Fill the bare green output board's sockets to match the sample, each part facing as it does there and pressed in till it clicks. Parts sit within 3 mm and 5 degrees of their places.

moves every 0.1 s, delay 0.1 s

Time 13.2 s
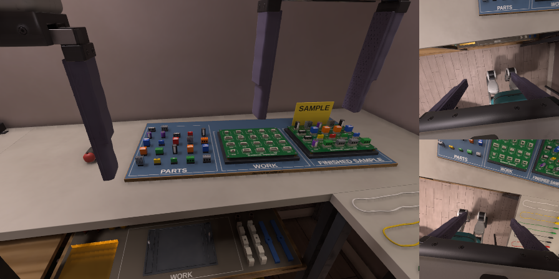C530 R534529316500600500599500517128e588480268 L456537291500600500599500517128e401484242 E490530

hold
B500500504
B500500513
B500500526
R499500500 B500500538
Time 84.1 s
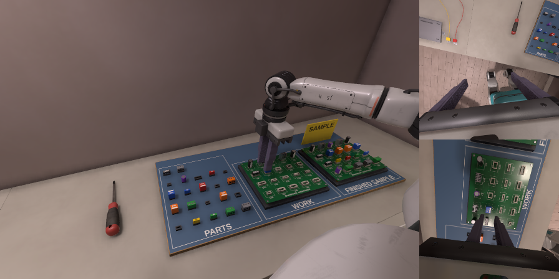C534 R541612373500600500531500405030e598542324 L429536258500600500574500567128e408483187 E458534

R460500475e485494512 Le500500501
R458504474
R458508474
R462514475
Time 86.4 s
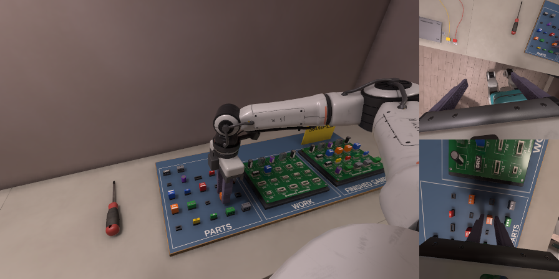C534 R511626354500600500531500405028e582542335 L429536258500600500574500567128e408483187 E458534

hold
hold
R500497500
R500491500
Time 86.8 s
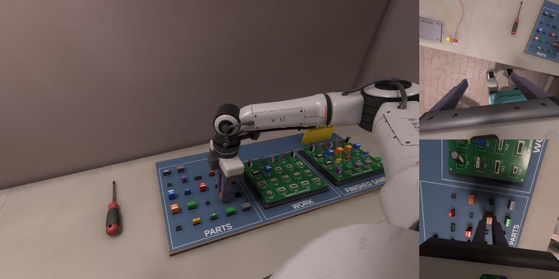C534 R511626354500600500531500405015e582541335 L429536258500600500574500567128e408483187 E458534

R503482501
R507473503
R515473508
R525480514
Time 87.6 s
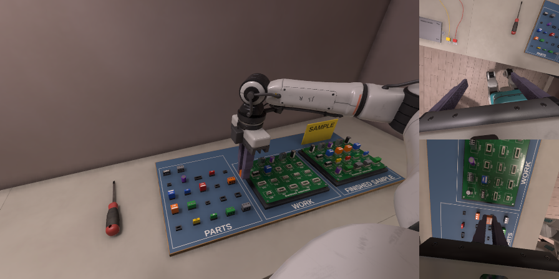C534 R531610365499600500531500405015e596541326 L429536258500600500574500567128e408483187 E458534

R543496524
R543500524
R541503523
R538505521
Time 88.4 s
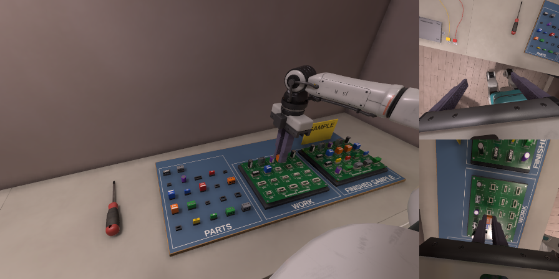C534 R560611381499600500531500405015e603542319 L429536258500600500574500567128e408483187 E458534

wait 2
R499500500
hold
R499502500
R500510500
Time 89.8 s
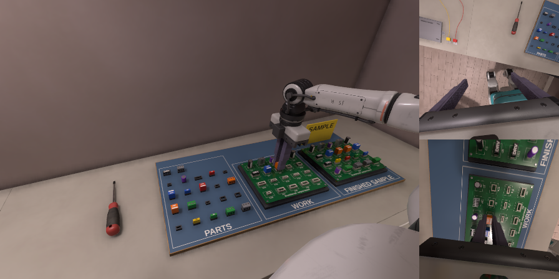C534 R560620382499600501530501405015e602543321 L429536258500600500574500567128e408483188 E458534

R499527499
R498527499
R501504504499500500500
hold
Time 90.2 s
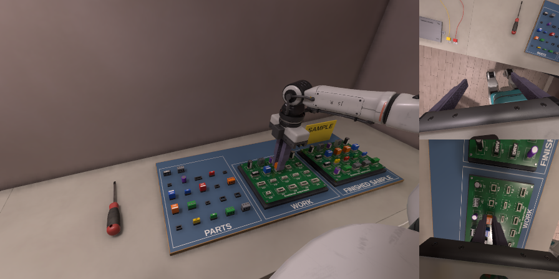C534 R560620383500600501530501405015e602543322 L429536258500600501574500567128e408483188 E458534

R500505504
hold
hold
R500503503
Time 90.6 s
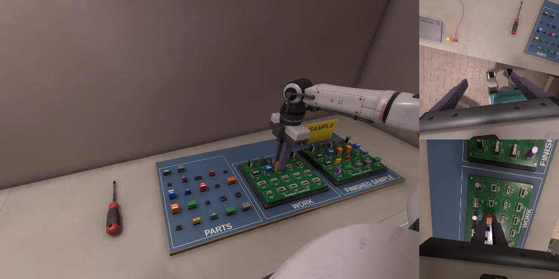C534 R560619382500600499530500405015e602543321 L429536258500600500574500567128e408483188 E458534

hold
R500502502
R500501501
R500500501
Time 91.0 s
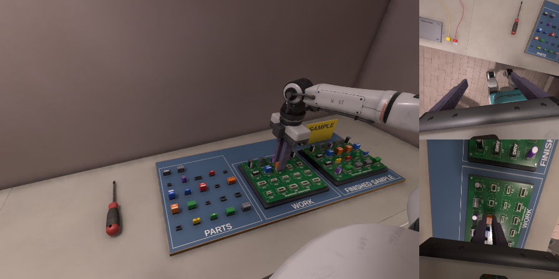C534 R560619381500600500530500405015e602543320 L429536258500600500574500567128e408483187 E458534

hold
R501498501501500500500
R501496501
R501493501
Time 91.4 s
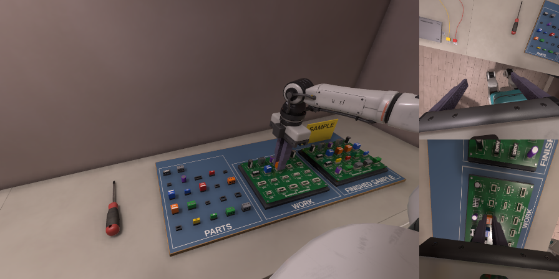C534 R560619381499600500530501405015e603542319 L429536258500600500574500567128e408483187 E458534

R500492501
R500496500
hold
hold
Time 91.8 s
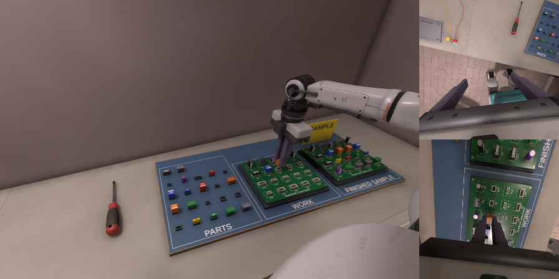C534 R560617381500600501530501405015e603542319 L429536258500600500574500567128e408483187 E458534

hold
R500505499500499500500
R500509499
R500510499
R500509500
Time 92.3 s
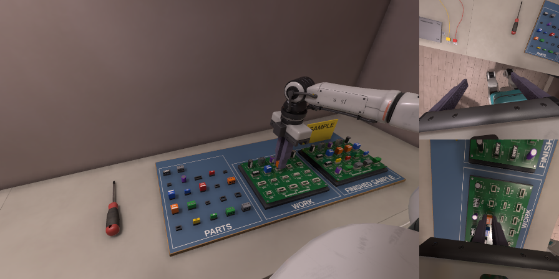C534 R560619381500600501531501405015e603542319 L429536258500600500574500567128e408483187 E458534

R500512500
R501517500
R500521499
R499523499
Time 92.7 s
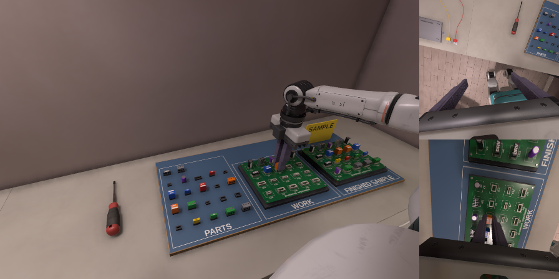C534 R560621382499600502531502405015e603543321 L429536258500600500574500567128e408483188 E458534

R497522498
R496522498
R497522498
R500503503499500500500
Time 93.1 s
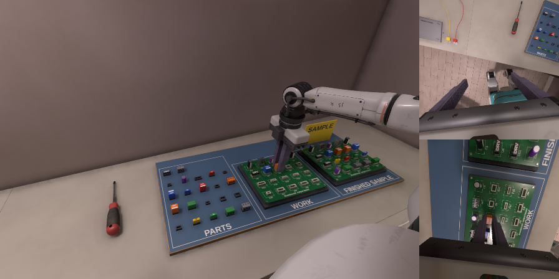C534 R560621382500600502530502405015e602543321 L429536258500600500574500567128e408483188 E458534

hold
L500500502
hold
hold
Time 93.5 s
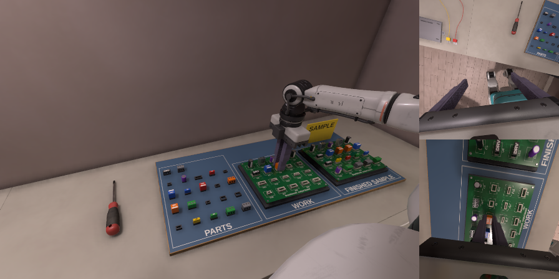C534 R560621382500600500530500405015e602543321 L429536258500600500574500567128e408483187 E458534

R500503502 L500500502
hold
R500501501
hold
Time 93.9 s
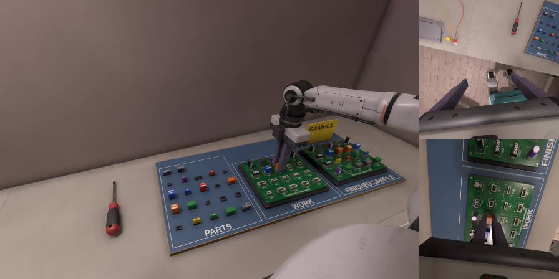C534 R560621381500600500530500405015e603543320 L429536258500600500574500567128e408483187 E458534

R500500501
R501500500
R500499500
hold
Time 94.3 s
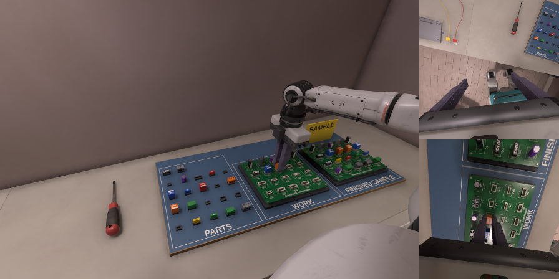C534 R560621381500600501531501405015e603543319 L429536258500600500574500567128e408483187 E458534

hold
R500499500500500500515
hold
hold
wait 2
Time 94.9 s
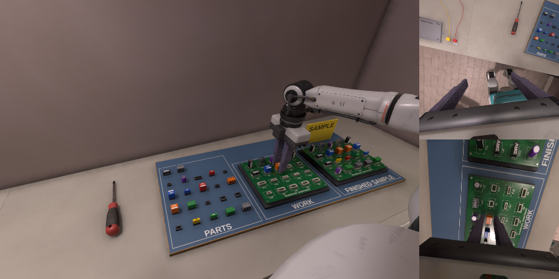C534 R560620381500600501531501405030e603543320 L429536258500600500574500567128e408483187 E458534

hold
R500499500
R500492500
R499485499
R494484497
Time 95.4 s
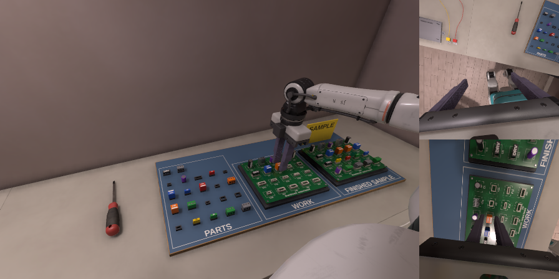C534 R560617381499600501531501405030e603542319 L429536258500600500574500567128e408483187 E458534

R488488494
R477492490
R467495485
R459497481
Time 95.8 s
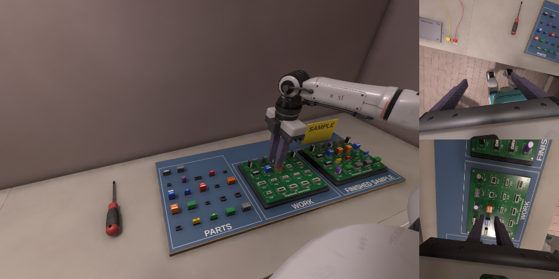C534 R550613377500600501531501405030e601542321 L429536258500600500574500567128e408483187 E458534

R455497479
R453497478500500500500
R453498479
R453500479e476498518
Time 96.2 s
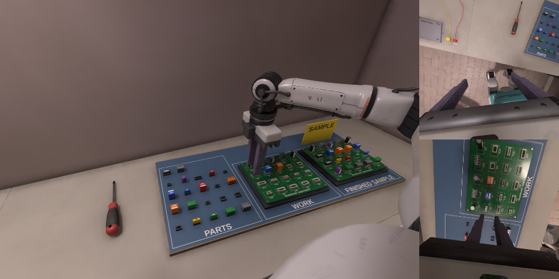C534 R530612367500600501531501405030e594542327 L429536258500600500574500567128e408483187 E458534

R453501478e473497518
R453503478e471498518
R453505479e468500518
R453506479e465501517
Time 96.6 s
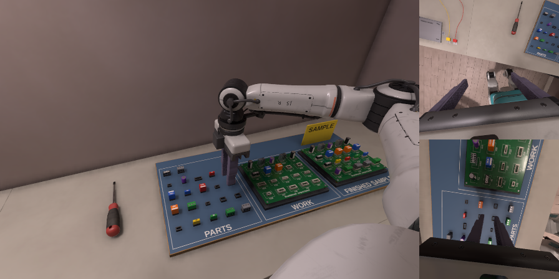C534 R509614358500600501531501405030e581542335 L429537258500600500574500567128e408483187 E458534

R453507478e462502515
R454508478e460502513
R455509479e459503510
R457510481e460502508
